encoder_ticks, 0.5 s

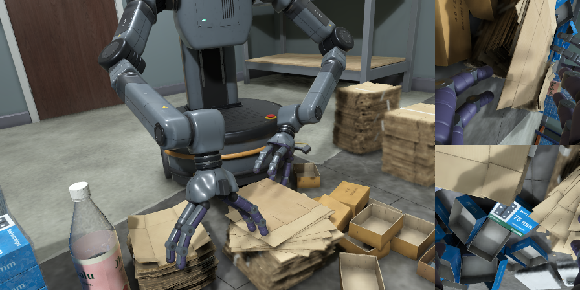R joints 49 25 -55 49 -133 60 88, 786 -210 176, 30 -2 -95, -34 93 -13, 151, tips 22 -108 162, 22 109 162, -22 108 162, -22 -108 162. L joints 13 48 -59 100 -157 13 18, 518 20 154, 59 -56 -58, 43 -39 81, 100, tips 22 87 176, 22 -32 176, -22 -32 176, -22 87 176. Torso joints 144. Camera 1359 -318 636, -91 20 -35, 24 97 -9
2609,2338,1421,2608,529,2736,3054,151,22,-108,162,22,109,162,-22,108,162,-22,-108,162,2200,2597,1381,3183,265,2201,2256,100,22,87,176,22,-32,176,-22,-32,176,-22,87,176,144

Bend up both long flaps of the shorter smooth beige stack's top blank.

2608,2337,1416,2611,521,2734,3060,151,22,-108,162,22,105,165,-22,108,162,-22,-108,162,2224,2609,1345,3155,339,2124,2179,91,22,87,176,22,-22,176,-22,-22,176,-22,87,176,144
